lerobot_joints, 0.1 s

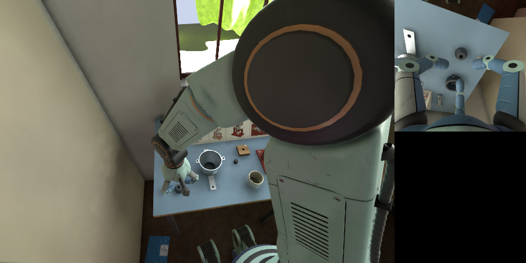R joints -25 13 127 -8 30 -32, 316 157 77, 0 0 -100, 45 90 1, 46, tips 0 -31 132, 27 16 132, -27 15 132. Torso joints 192. Base. Camera 49 183 676, 60 -23 -77, -35 -94 0
{"j1.pos": -24.7, "j2.pos": 12.9, "j3.pos": 127.1, "j4.pos": -8.3, "j5.pos": 30.4, "j6.pos": -32.1, "grip.pos": 32, "thumb_x.pos": 0.0, "thumb_y.pos": -31.2, "thumb_z.pos": 132.4, "index_x.pos": 26.7, "index_y.pos": 15.8, "index_z.pos": 132.2, "middle_x.pos": -26.9, "middle_y.pos": 15.4, "middle_z.pos": 132.3, "t1.pos": 191.9, "forward.pos": 0.0, "left.pos": 0.0, "turn_left.pos": 0.0}

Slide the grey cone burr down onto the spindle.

{"j1.pos": -24.8, "j2.pos": 17.8, "j3.pos": 127.5, "j4.pos": -9.3, "j5.pos": 24.8, "j6.pos": -30.8, "grip.pos": 32, "thumb_x.pos": 0.0, "thumb_y.pos": -31.2, "thumb_z.pos": 132.4, "index_x.pos": 26.8, "index_y.pos": 15.8, "index_z.pos": 132.1, "middle_x.pos": -27.0, "middle_y.pos": 15.4, "middle_z.pos": 132.2, "t1.pos": 191.9, "forward.pos": -0.2, "left.pos": 0.0, "turn_left.pos": 0.0}
